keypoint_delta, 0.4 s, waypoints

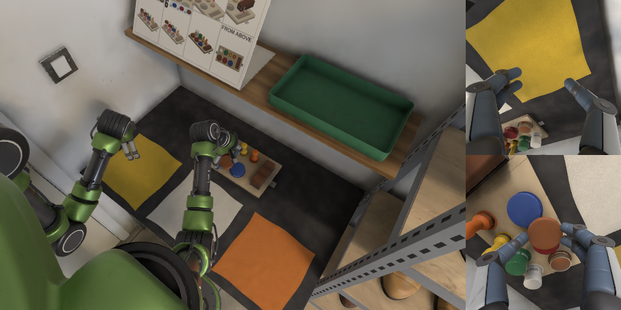R -12 923 544, 1 100 0, -87 0 -49, 49, tips 0 -32 145, 12 34 147, -12 34 147. L -362 880 574, 0 100 0, -33 0 94, 67, tips 0 43 146, 12 -42 147, -12 -42 146. Base. Camera 991, 1 85 52, 100 -1 0

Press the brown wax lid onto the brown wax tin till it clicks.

R440503554484499495510499509t500515497i500487498m500487498 L500500500499500504502500496t500500500i500500500m500500500 B500500500
